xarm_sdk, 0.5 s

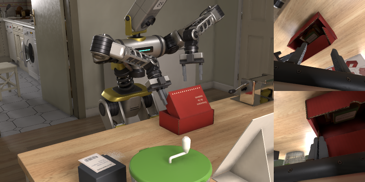R 406 -80 896, 61 1 -79, 2 100 3, 2. L 397 90 980, 26 -13 -96, 78 61 13, 65. Base. Camera 1569 -971 1397, -81 51 -29, 54 84 -3
right.set_servo_cartesian([405.9, -80.1, 896.3, 178.1, 37.8, 177.9])
right.set_gripper_position(14)
left.set_servo_cartesian([396.6, 89.7, 980.2, 172.4, 15.1, 125.9])
left.set_gripper_position(500)
base.move(0.0, 0.0, 0.0)

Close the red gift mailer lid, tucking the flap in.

right.set_servo_cartesian([406.0, -80.0, 896.1, 178.0, 37.9, 177.9])
right.set_gripper_position(0)
left.set_servo_cartesian([413.1, 54.3, 980.2, 175.1, 6.6, 107.4])
left.set_gripper_position(523)
base.move(0.0, 0.1, 0.0)
